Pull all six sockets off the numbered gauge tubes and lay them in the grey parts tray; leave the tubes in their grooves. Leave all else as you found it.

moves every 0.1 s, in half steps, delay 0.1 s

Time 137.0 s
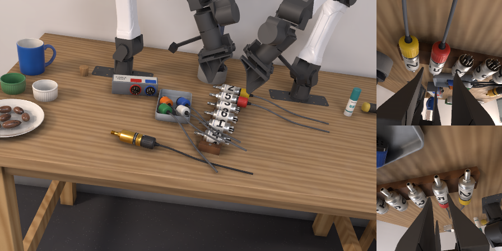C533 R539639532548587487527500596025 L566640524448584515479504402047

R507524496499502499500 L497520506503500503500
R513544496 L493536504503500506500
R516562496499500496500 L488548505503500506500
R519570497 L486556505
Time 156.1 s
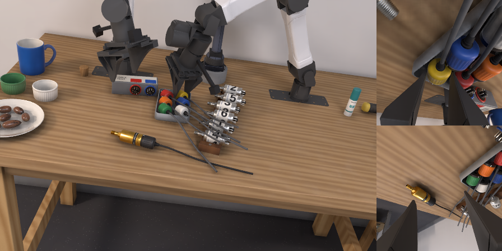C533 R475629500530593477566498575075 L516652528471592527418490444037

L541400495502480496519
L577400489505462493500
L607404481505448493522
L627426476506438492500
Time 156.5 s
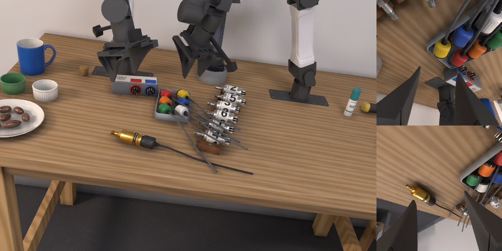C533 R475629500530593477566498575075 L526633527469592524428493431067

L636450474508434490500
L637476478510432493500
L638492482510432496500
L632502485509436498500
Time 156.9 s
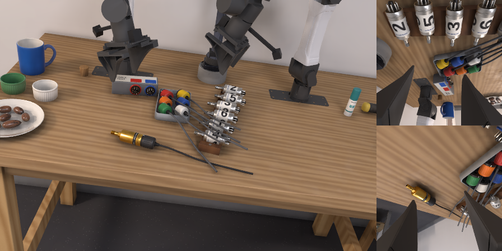C533 R475629500530593477566498575075 L550625522465592514462500407075

L620504483509442498500
L588502487507456499500
L557500494506472500500
L528500501
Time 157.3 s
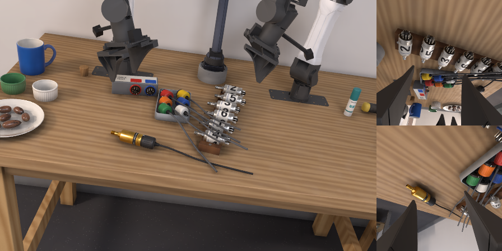C533 R475629500530593477566498575075 L570625518462592506495504400075

hold
hold
hold
hold
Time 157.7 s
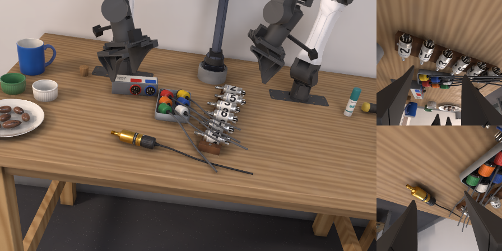C533 R475629500530592476566498575075 L572625518462592505498505400075

hold
hold
hold
hold
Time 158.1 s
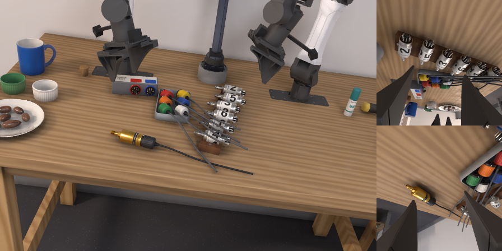C533 R475629500530592476566498575075 L572625518462592505498505400075

hold
hold
hold
hold
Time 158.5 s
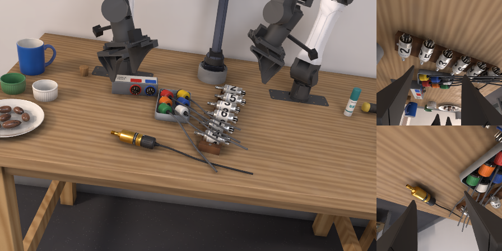C533 R475629500530592476566498575075 L572625518462592505498505400075

done
